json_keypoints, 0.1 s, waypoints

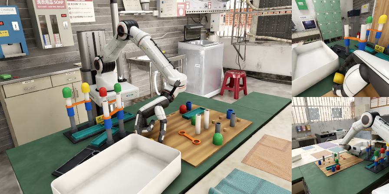R 761 -76 858, 55 -33 -77, -51 -86 0, 34, tips 21 28 177, 22 105 178, 9 62 105, -14 57 94, -30 56 85. Base. Camera 1417 -451 1317, -82 46 -34, 50 86 -6
{"arm": {"points": [695.0, -36.6, 949.7, 775.0, -52.5, 857.6, 747.4, -99.3, 857.7], "thumb": [21.0, 27.7, 176.7], "index": [21.6, 105.0, 178.2], "middle": [8.8, 61.6, 105.2], "ring": [-13.9, 57.4, 94.2], "little": [-30.5, 55.6, 84.6]}, "base": [0.0, 0.0, 0.000]}

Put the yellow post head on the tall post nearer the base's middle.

{"arm": {"points": [694.9, -38.7, 939.4, 774.6, -53.1, 846.9, 747.8, -99.7, 846.6], "index": [21.4, 105.0, 178.2], "middle": [8.7, 61.1, 104.8], "ring": [-14.0, 57.4, 94.4], "little": [-29.7, 55.1, 84.3]}, "base": [0.3, -0.2, 0.000]}
